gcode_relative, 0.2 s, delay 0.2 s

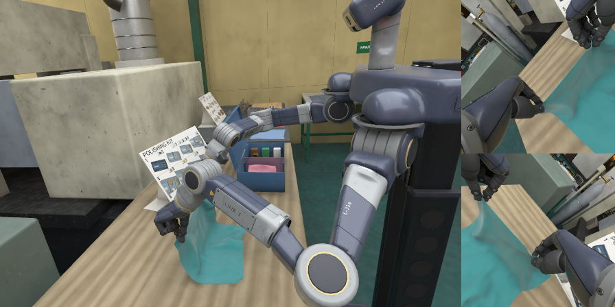R 567 27 154, 1 0 -100, 95 31 1, 0, tips 17 41 124, 21 56 126, 4 49 126, -12 47 122, -27 49 109. L 566 222 152, 0 0 -100, -95 31 0, 0, tips 14 -40 126, 17 -52 126, 6 -45 63, -10 -43 56, -22 -42 51. Base. Camera 299 776 603, 18 -92 -35, -98 -16 -8

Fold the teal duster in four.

T1 G91 G1 X0.0 Y0.0 Z0.0 A0.0 B0.0 C0.0 S0.4
